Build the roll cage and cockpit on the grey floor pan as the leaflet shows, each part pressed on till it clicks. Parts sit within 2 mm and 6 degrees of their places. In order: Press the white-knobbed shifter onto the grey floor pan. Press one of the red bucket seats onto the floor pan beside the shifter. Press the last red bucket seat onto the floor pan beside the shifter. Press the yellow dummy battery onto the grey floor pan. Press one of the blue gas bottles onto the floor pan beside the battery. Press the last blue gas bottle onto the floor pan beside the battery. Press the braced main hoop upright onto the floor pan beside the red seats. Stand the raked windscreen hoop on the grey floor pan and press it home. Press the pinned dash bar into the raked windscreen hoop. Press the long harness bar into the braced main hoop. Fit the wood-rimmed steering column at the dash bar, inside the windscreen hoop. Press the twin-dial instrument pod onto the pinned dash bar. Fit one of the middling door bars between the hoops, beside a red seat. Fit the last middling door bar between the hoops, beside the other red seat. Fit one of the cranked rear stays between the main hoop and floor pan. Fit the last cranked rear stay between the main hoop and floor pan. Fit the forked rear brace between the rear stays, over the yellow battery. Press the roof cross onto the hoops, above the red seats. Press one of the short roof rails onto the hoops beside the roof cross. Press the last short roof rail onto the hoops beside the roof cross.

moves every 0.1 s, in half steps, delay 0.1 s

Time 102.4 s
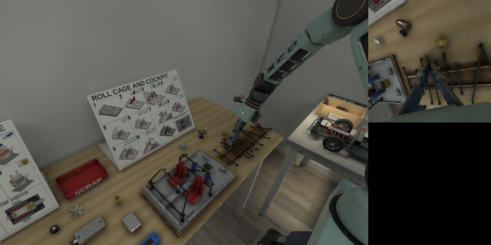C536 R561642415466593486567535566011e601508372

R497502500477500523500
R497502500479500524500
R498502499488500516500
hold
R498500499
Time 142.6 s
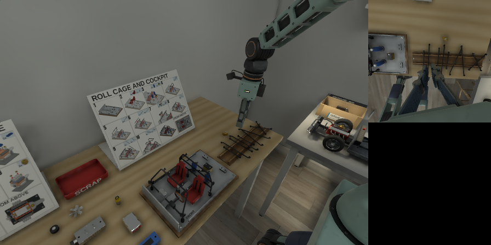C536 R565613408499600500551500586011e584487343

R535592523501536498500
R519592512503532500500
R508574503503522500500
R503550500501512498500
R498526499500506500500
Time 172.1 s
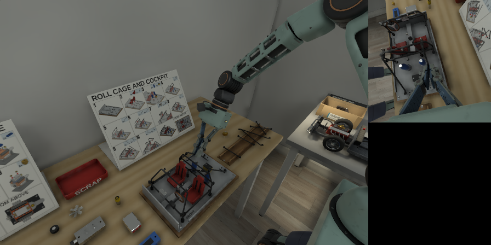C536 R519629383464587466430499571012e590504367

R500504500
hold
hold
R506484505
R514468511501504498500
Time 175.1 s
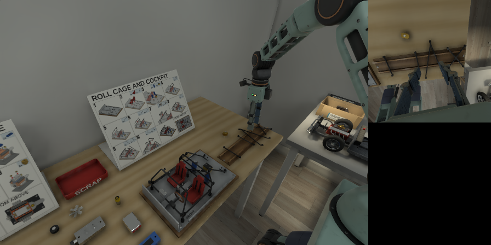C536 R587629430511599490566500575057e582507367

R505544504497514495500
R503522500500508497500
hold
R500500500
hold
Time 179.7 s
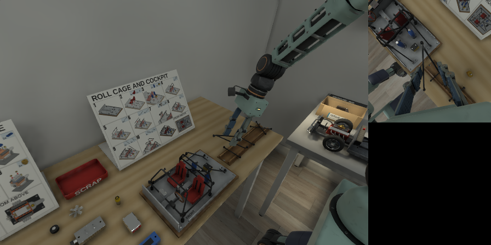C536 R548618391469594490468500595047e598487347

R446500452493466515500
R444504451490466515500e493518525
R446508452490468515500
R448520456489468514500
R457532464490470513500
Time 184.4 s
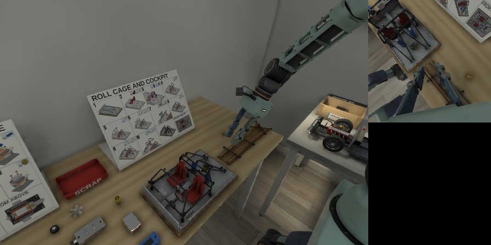C536 R557620399462592491476499597033e605490351

R561500558502536484500
R561500558501536486500
R561498558501538486500
R562500557500538484500
R563500560500536484500
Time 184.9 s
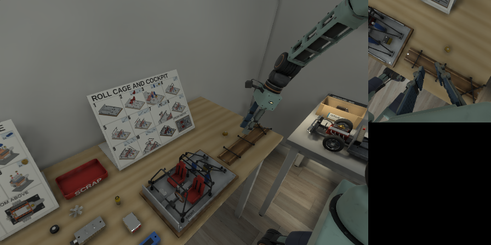C536 R574619415474596503510500599033e603490352

R561500561498536486500
R563500562497538485500
R561502561497536485500
R563504562496536486500e476528534
R564510564494536488500e479536542
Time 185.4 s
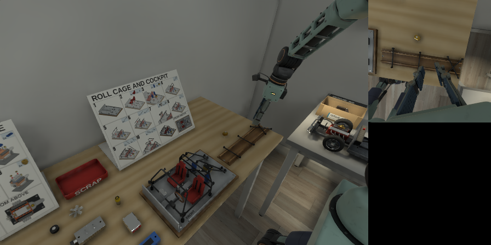C536 R591620432488599506543500590033e599495359

R562520564494536488500
R557542557493536487500
R545558546493534487500
R525560527495526491500
R510550510498516496500
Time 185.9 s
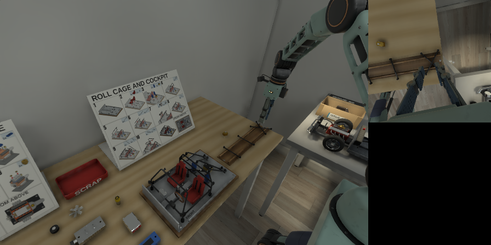C536 R604631445499600500569500573033e595511373

R500528500501508498500
hold
hold
hold
R500516500
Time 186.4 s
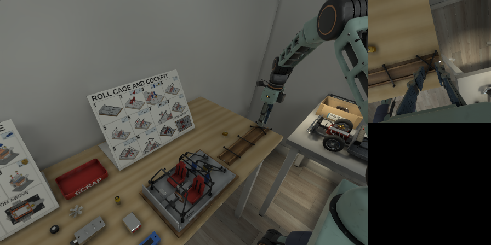C536 R604635445500600501571499570033e594512374

R500530500498498499500
R502534501
R502528501
R500516500
hold
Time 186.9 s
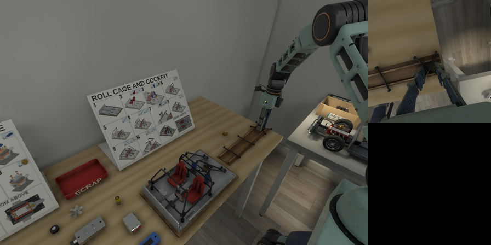C536 R605642445501600500571499571033e594517377

hold
hold
R500500500500500500467
hold
hold
hold
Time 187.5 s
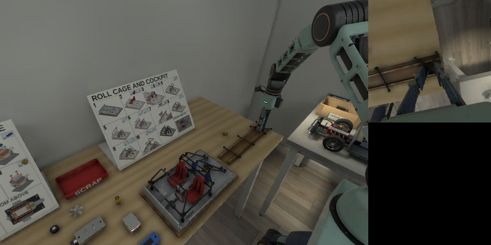C536 R605641445501600500571499571024e594517377

hold
hold
hold
hold
R500480500
R500456500500496500500
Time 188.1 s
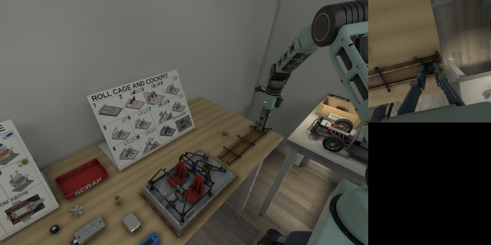C536 R605640445501600500571499571021e594516376

R498426496500486500500
R492408491500476500500
R481398482500472500500
R468402470500470500500
R452416454498470499500
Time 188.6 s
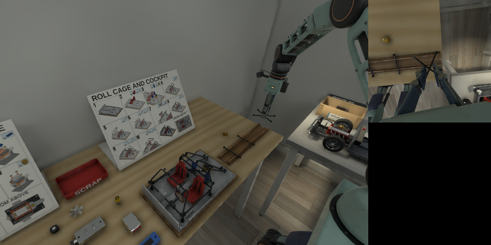C536 R600616441501600502554498584021e595501365

R439436439497470500500
R426458429497468500500
R421478425498466499500
R418492423498466499500
R418498423497468500500
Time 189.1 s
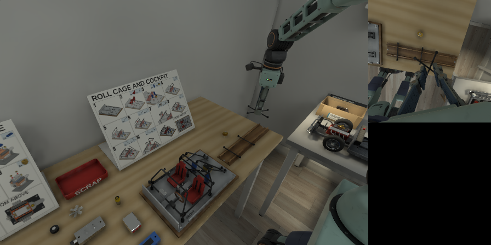C536 R581606423501600502527498596021e590489348

R419500421499468502500
R418500420499466502500
R418500423499466502500
R418500423497466500500
R418500420497466500500
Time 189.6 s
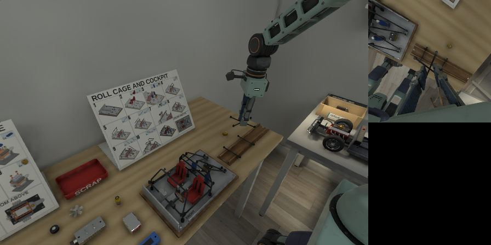C536 R559606402500600501496499600021e587483336

R418502420500466500500
R420500424500468500500
R418500423499466502500
R418500423499466502500
R418500423499468502500
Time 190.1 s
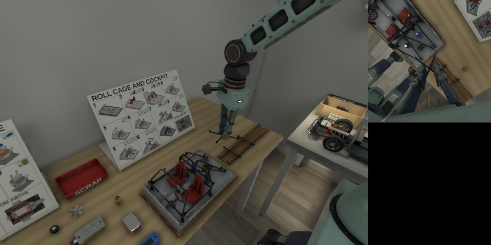C536 R536606381500600501465499594021e583482329

R418500423497468500500
R420500424497470500500
R418502423499470502500
R421506422500470500500
R431518433500472500500e459512491
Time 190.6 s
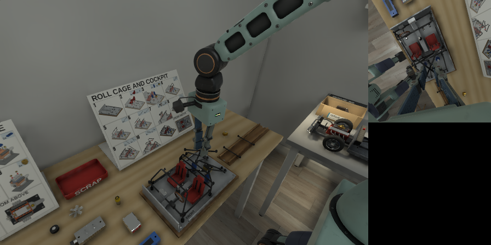C536 R514607360500600501439500580021e575483326

R441530446499476502500
R466536468499484502500
R489532491
R500520500500498503500
R502508501
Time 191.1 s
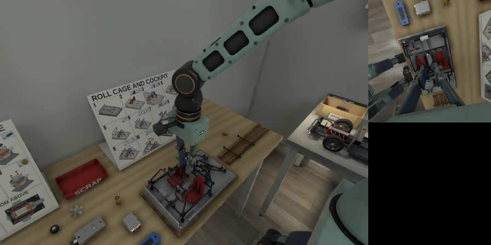C536 R506614352500600500430500571021e568486327

hold
hold
R500504500
R501510498
R501510498
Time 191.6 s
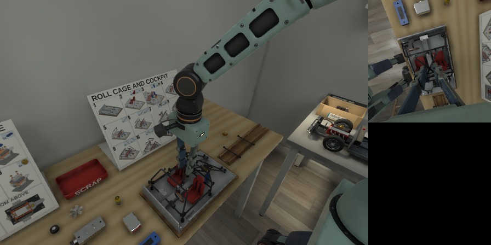C536 R506615352499600501430499571021e567487327

R500508500
R500508500
R500510500
R500506500
hold
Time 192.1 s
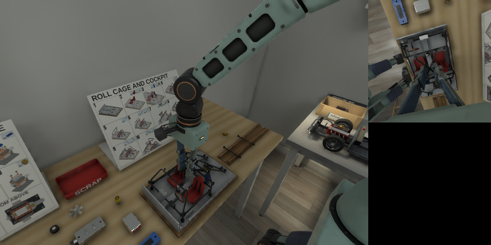C536 R506618352499600501430499571021e566487327

hold
R500506500
R500512500
R500514500
R500516500
hold
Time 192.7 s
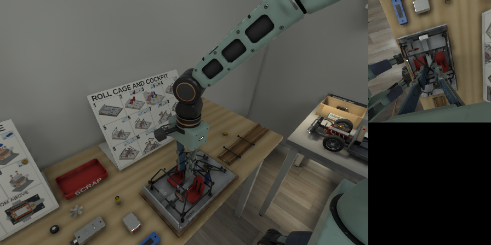C536 R506618352500600501430499571021e566488328

hold
R501506498
R501498498
R501496498
hold
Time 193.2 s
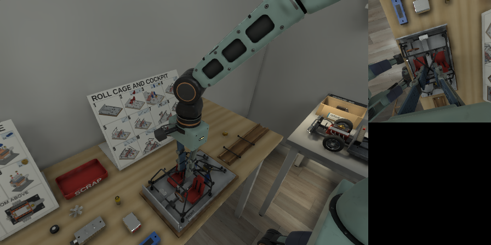C536 R506618352499600501430499571021e566488327

hold
R500498500500500500510
R500500500
hold
hold
hold
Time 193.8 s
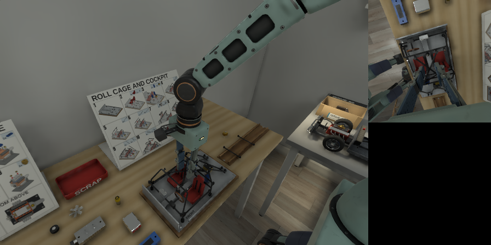C536 R506618352499600501430499571031e566488328

R500482500
R505464504500504500500
R524454521500516500500
R546458542498528499500
R561472558498534499500
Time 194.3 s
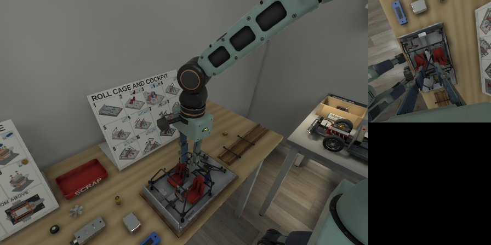C536 R511609356499600501438499579031e573484325

R570490566500538500479
R569498567500538500500
R572500567500536500500
R570500566501536498500
R569500564501538498500
